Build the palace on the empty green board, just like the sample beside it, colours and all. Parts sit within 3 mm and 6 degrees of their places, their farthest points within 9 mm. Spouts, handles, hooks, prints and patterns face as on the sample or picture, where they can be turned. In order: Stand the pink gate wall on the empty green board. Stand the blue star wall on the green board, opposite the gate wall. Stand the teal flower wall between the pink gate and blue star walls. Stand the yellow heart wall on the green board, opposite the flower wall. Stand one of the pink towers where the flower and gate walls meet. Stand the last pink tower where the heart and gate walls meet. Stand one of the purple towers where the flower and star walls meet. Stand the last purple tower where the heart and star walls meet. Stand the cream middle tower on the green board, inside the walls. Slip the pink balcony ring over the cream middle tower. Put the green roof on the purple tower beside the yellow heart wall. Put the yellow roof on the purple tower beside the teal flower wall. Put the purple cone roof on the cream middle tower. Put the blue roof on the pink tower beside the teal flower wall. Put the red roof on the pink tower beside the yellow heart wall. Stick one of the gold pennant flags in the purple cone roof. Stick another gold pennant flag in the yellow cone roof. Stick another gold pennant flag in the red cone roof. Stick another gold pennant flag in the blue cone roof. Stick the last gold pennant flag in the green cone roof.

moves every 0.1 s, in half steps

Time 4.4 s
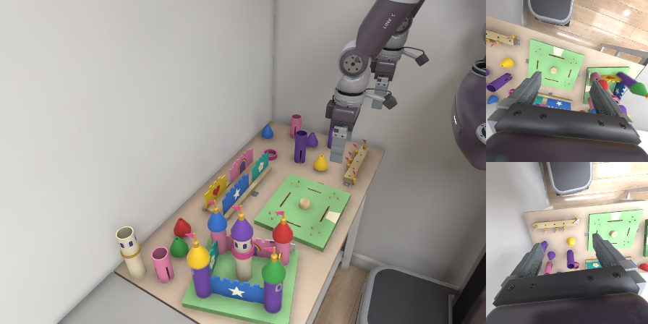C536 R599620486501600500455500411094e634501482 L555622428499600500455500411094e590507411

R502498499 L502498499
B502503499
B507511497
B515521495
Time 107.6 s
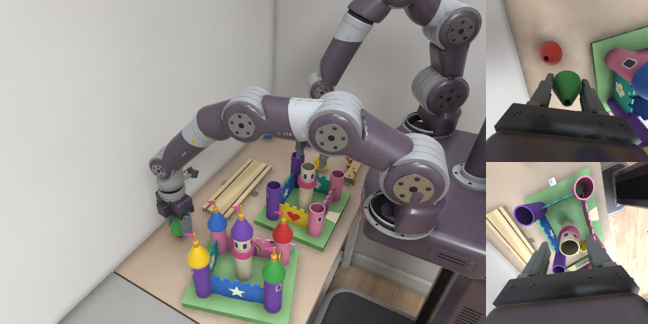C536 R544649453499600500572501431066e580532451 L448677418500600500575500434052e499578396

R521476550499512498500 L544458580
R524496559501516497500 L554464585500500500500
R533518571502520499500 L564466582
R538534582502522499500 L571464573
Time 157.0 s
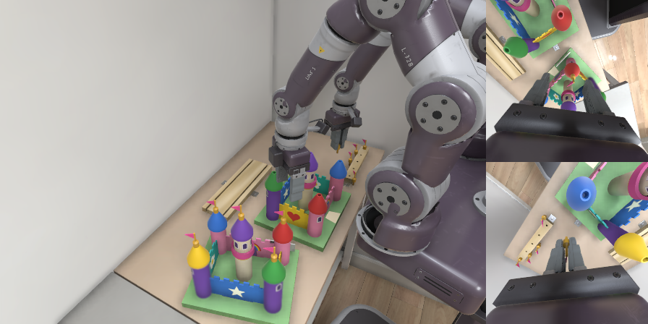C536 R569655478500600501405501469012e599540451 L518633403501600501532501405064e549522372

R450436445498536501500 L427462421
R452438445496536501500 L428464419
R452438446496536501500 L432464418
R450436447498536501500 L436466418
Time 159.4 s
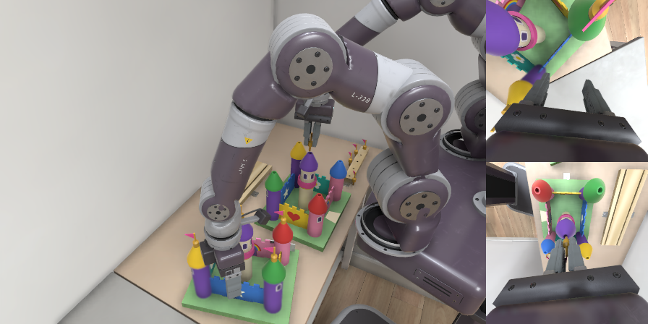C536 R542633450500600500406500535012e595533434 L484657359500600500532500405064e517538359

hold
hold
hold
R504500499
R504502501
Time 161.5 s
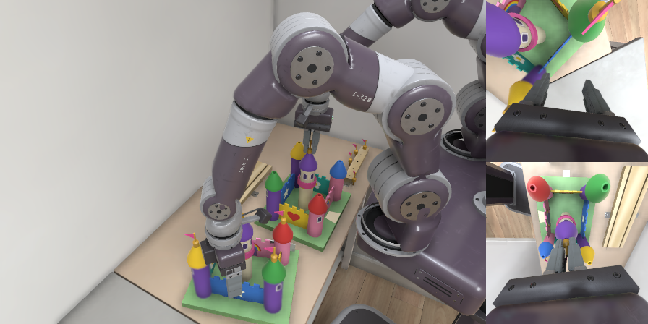C536 R542640451500600500406500535012e592535435 L484656359500600500532500405064e517537359

R502500499
hold
R503500501
hold
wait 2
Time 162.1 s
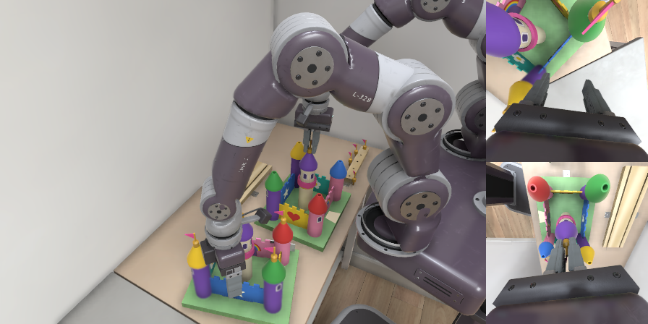C536 R542640450500600500406500535012e592535435 L484656359500600500532500405064e517538359

hold
R502500499500502500514
hold
hold
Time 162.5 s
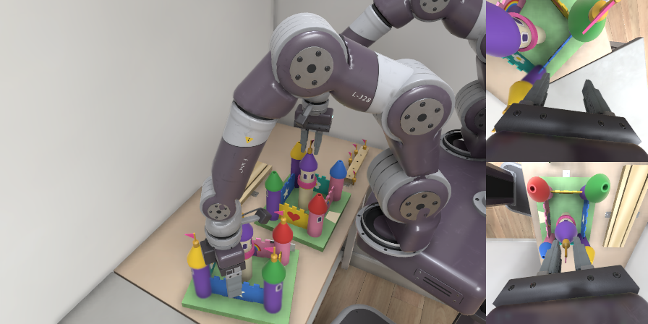C536 R542640450500600500407500536026e592536435 L484656359500600500532500405064e517538359

hold
hold
R504498501
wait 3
R502496499
R502496499500498500474
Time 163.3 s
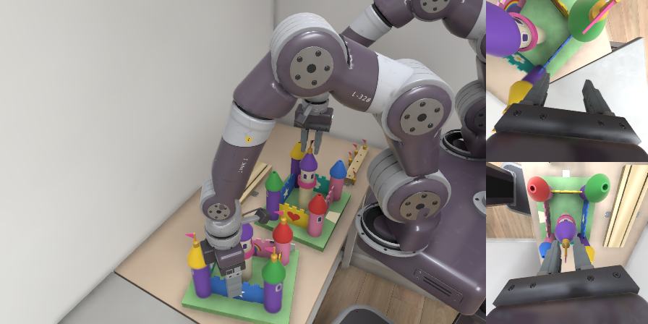C536 R542640450500600500406500535026e592535435 L484656359500600500532500405064e517538359

hold
R504498501
hold
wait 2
R502500499
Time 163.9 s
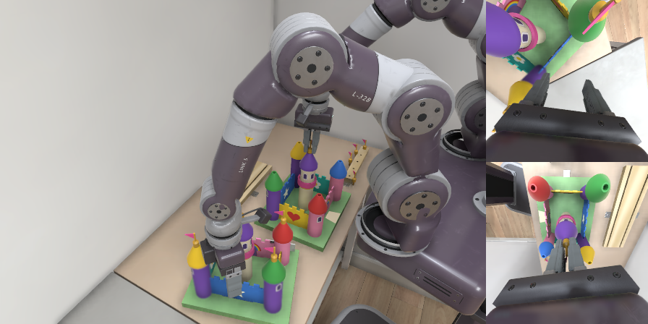C536 R542640450500600500406500535012e592535435 L484656359500600500532500405064e517538359

R502504499
R503508501
R504508501
hold
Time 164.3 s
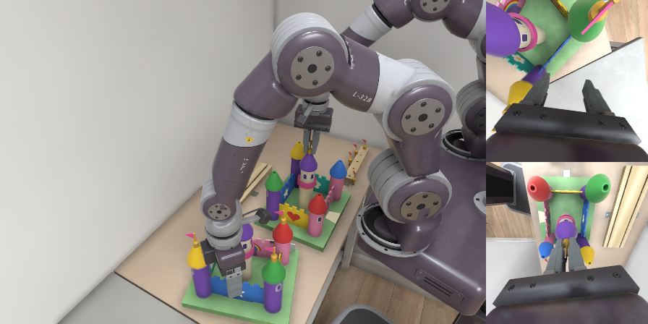C536 R542640450500600500406500535012e592536435 L484656359500600500532500405064e517538359

hold
hold
R503502501500500500514
hold
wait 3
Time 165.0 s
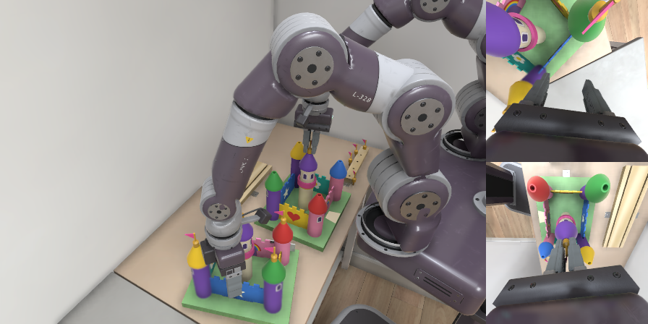C536 R542640450500600500406500535025e592536435 L484656359500600500532500405064e517538359

hold
hold
R504498499
hold
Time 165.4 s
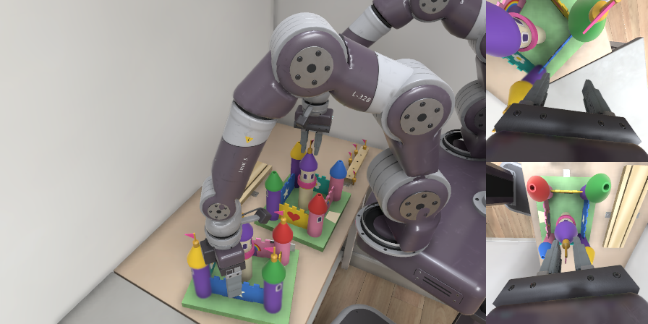C536 R542641450500600500406500535026e591536435 L484656359500600500532500405064e517537359

hold
hold
R503476501
R504450501
R507436502
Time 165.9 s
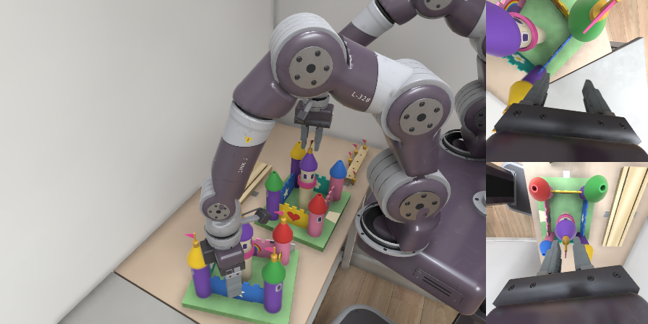C536 R542635451500600500406500535026e594533435 L484656359500600500532500405064e517537359

R508434506500498500500
R517446518500492500500
R527466531500484500500
R541492545499478498500
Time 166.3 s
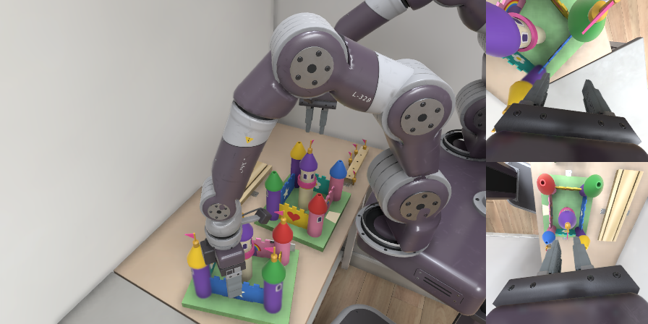C536 R545624454499600500404499529026e601528434 L484656359500600500532500405064e517538359

R551514557499472498500
R558534565500468500500
R563546567502466499500
R564552569502466499500
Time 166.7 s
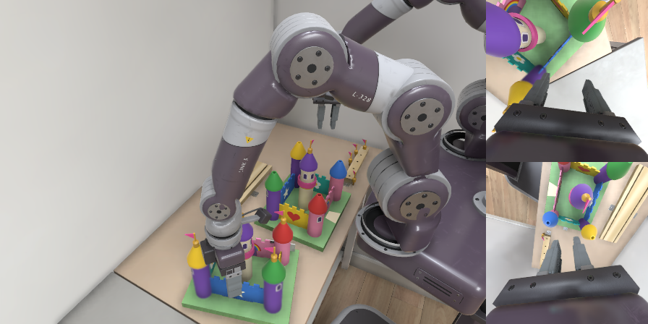C536 R557631467500600499400500506026e604529440 L484656359500600500532500405064e517538359

R562556570502466499500
R562558570502464499500
R561560568502464499500
R561560568504466499500
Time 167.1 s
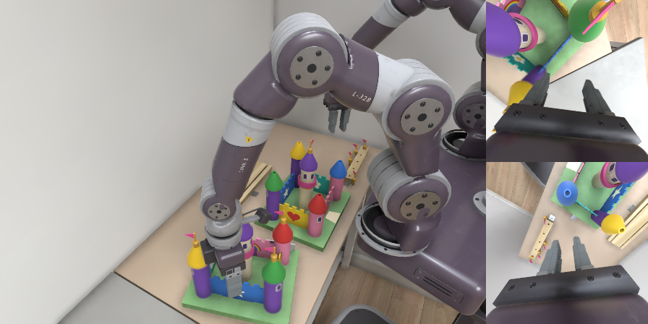C536 R570643482500600499402499480026e604534450 L484656359500600500532500405064e517538359

R561560568504466499500
R561560568502466499500
R561560568502466499500
R561560568504466499500
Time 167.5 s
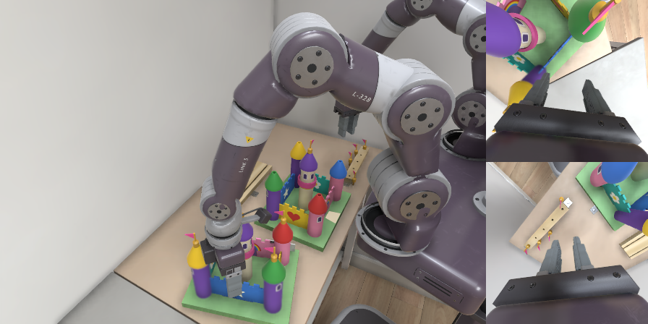C536 R583656496500600499410499456026e606542463 L484656359500600500532500405064e517538359

R561562568504466499500
R560562566502466499500
R558562565502468499500
R553560558504472499500
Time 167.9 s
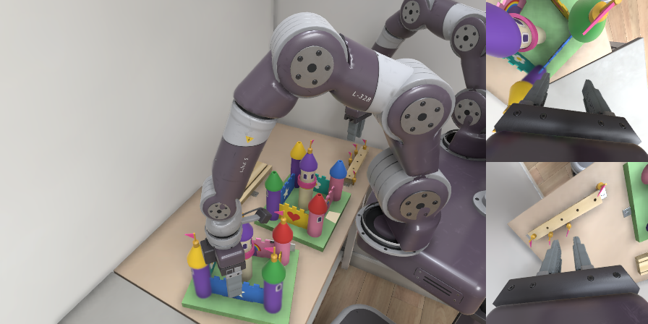C536 R595670510500600499424499435026e610553476 L484656359500600500532500405064e517538359

R545556550504476499500
R531544534502482499500
R519532519502490499500
R509516508
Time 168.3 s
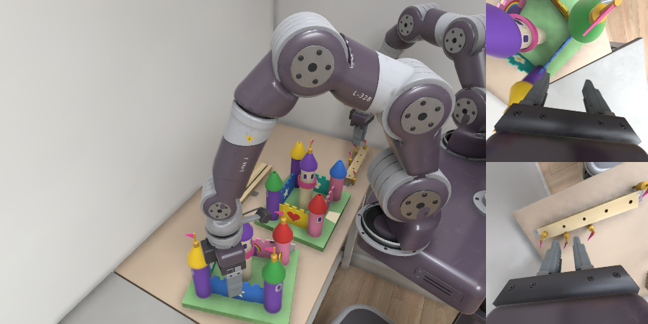C536 R602680518500600499434499425026e614563483 L484656359500600500532500405064e517537359

R503504501502498499500
hold
hold
hold
hold
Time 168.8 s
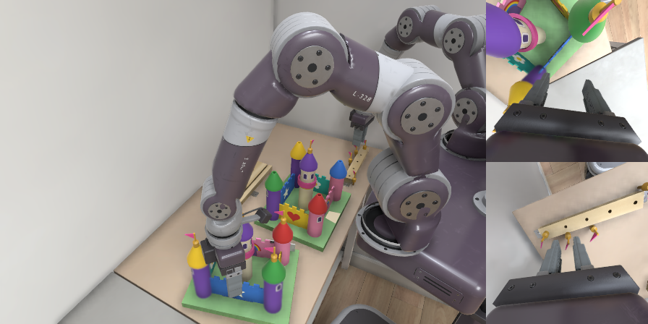C536 R602680519500600500434500425026e614563483 L484656359500600500532500405064e517537359

hold
R499498498
hold
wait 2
R498514501500504500500
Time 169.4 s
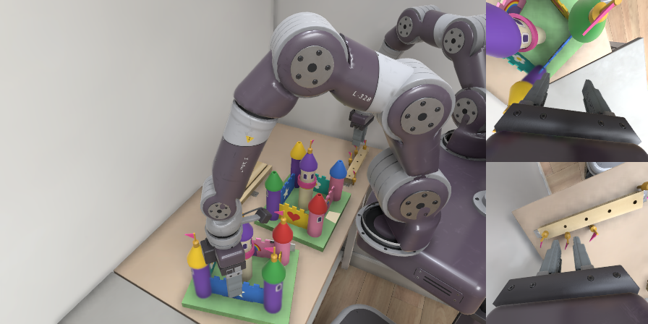C536 R602680518500600500434500425026e613563483 L484656359500600500532500405064e517537359

R495530504500506500500
R495540504501504502500
R499540503501502502500
R502532499
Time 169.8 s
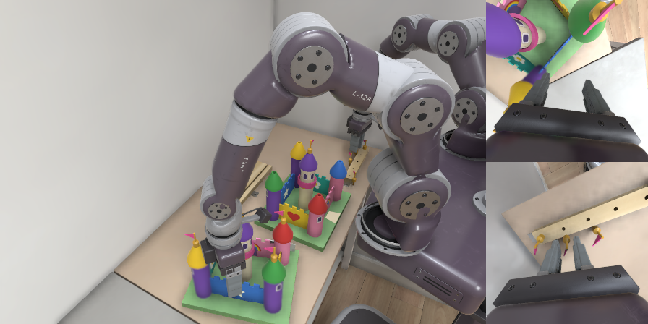C536 R601688519500600500432500427026e612570486 L484656359500600500532500405064e517538359

R502520499
R501510497
hold
hold
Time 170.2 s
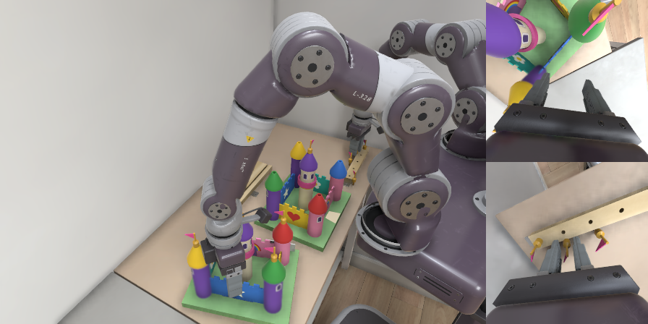C536 R601691519500600500432500427026e612573487 L484656359500600500532500405064e517537359

R502498499500500500474
hold
hold
hold
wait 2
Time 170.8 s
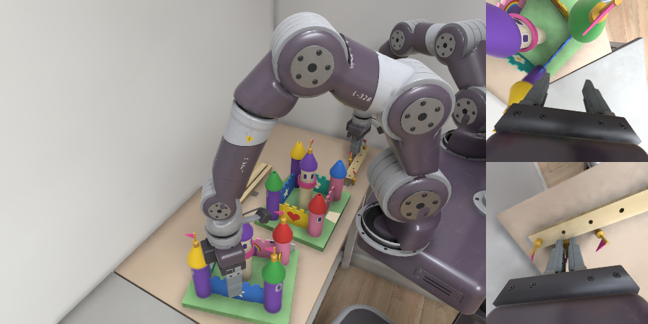C536 R601691519500600500432500427012e612573487 L484656359500600500532500405064e517537359

R500482500
R499464498
R496448495500504500500
R488438489500508500500
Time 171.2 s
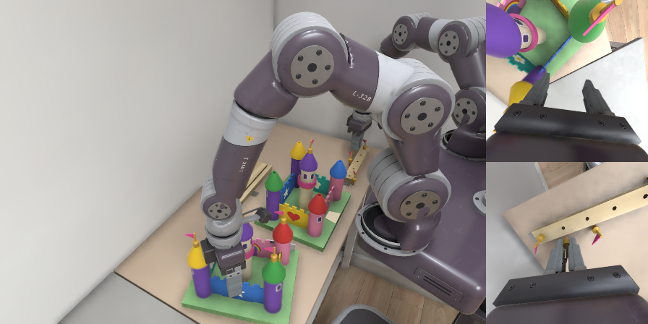C536 R601685519500600500431500428012e612567485 L484656359500600500532500405064e517537359

R469432477500516500500
R450432464498526501500
R440440455498534501500
R435448452498536501500
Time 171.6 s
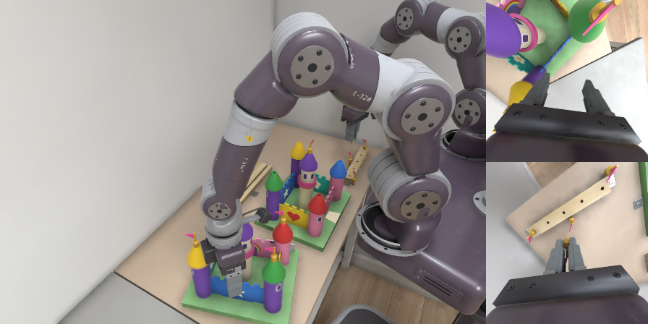C536 R591671512500600501419500441012e608555477 L484656359500600500532500405064e517538359

R433452453498536501500
R433452453499536503500
R435452452499536503500
R433452453498536501500
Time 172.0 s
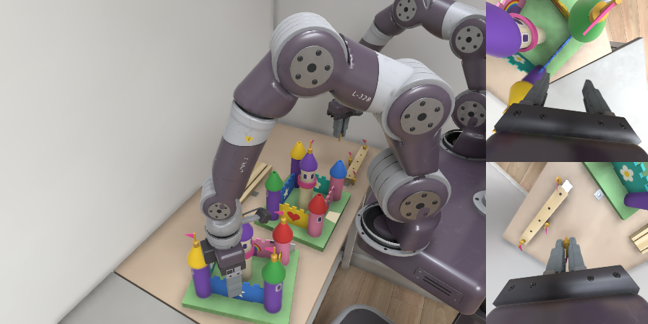C536 R577660503500600501406500465012e601548467 L484656359500600500532500405064e517537359

R433452453498536501500
R433452453499536503500
R435454452499536503500
R435454452498536501500
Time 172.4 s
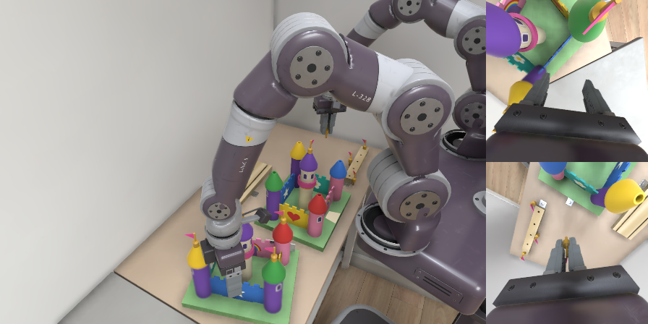C536 R562650493500600501400500491012e596542458 L484656359500600500532500405064e517537359

R433452453498536501500
R434452455499536503500
R438460455499536503500
R442468459499534503500
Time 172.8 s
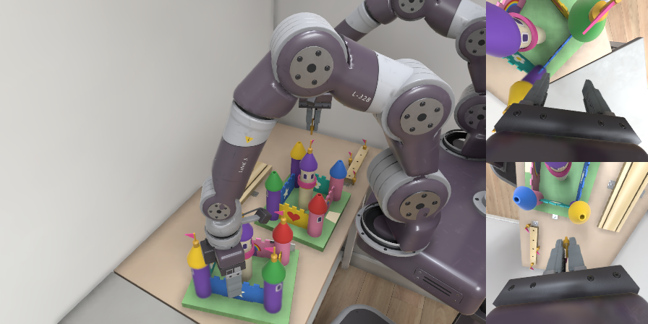C536 R548641483500600501402500518012e592539451 L484656359500600500532500405064e517537359

R452486465498526501500
R464504476498518501500
R480518486499512503500
R494524494
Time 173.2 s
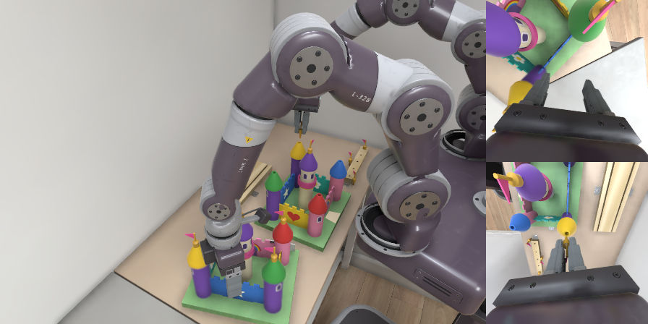C536 R539641478500600500406500533012e587541449 L484656359500600500532500405064e517538359

R501514497
R502504499
hold
hold
hold
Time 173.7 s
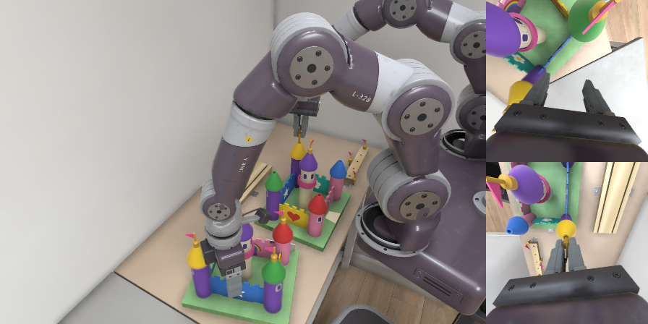C536 R539643477500600500406500533012e587542450 L484656359500600500532500405064e517537359

hold
R504498501
hold
R504498501
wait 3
R503502501
R503504501
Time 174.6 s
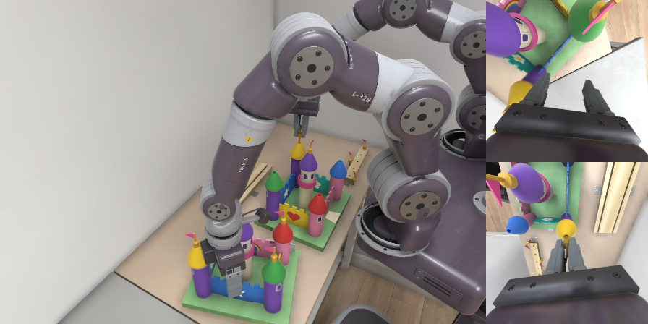C536 R539644478500600500406500533012e587542450 L484656359500600500532500405064e517537359

R503506501
R504506501
R504506501
R502504499
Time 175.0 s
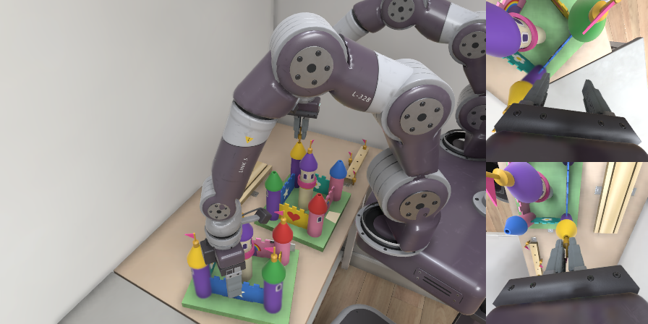C536 R539645478500600500406500533012e586543450 L484656359500600500532500405064e517537359

R502504499
R502504499
R503508501
R503510501
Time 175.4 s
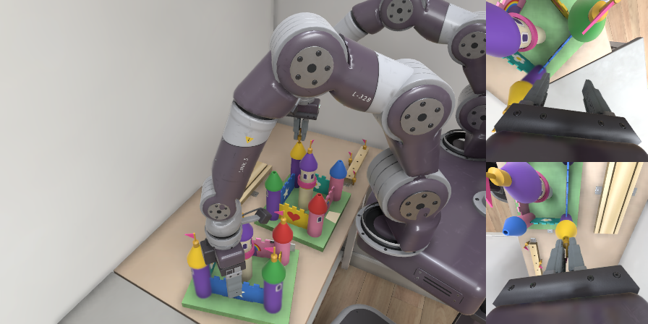C536 R539647478500600500406500533012e586544451 L484656359500600500532500405064e517537359

R502512499
R502512499
R502512499
R504512501
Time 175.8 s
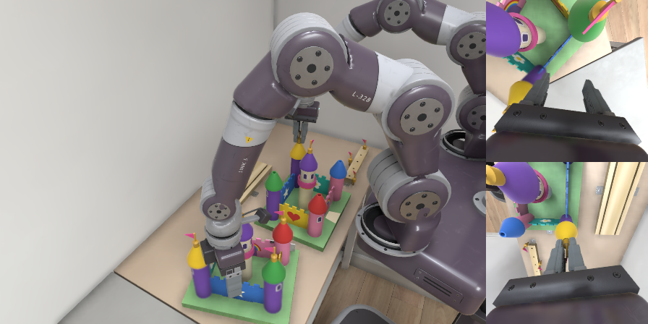C536 R539649478500600500406500533012e585545451 L484656359500600500532500405064e517538359

R504510501
R504498499
hold
hold
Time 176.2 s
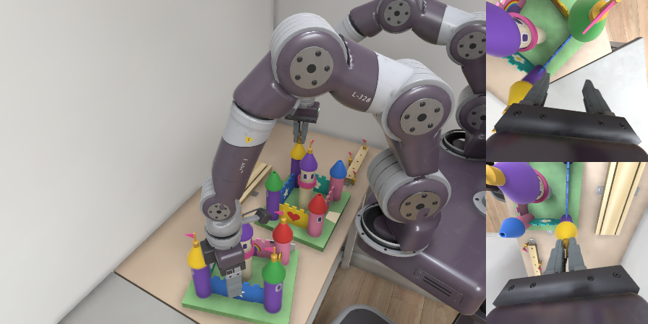C536 R539649478500600500406500533012e585545451 L484656359500600500532500405064e517538359

hold
hold
hold
R503498501500500500514
hold
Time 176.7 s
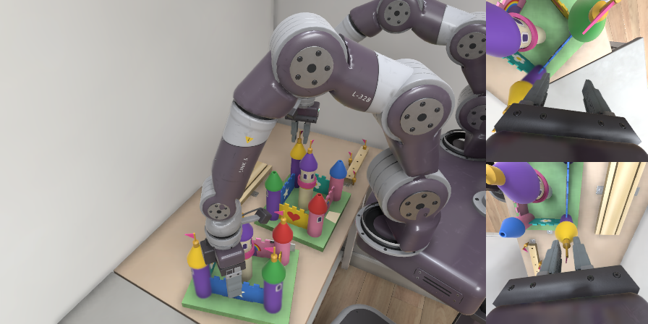C536 R539649478500600500406500533026e585545451 L484656359500600500532500405064e517537359

hold
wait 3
R502500499500502500474
hold
R502498499500500500500
